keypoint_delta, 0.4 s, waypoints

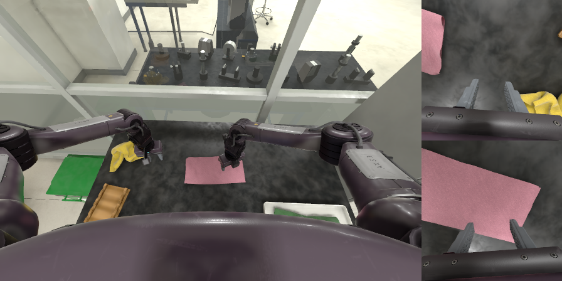R 95 745 313, 0 100 0, 91 0 41, 63. L -274 714 340, 0 100 0, -99 0 -17, 46. Base. Head 0 58. Camera 1622, 0 85 53, 100 0 0

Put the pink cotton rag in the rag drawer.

R437534493498500528503499472 L499500500 B500500500
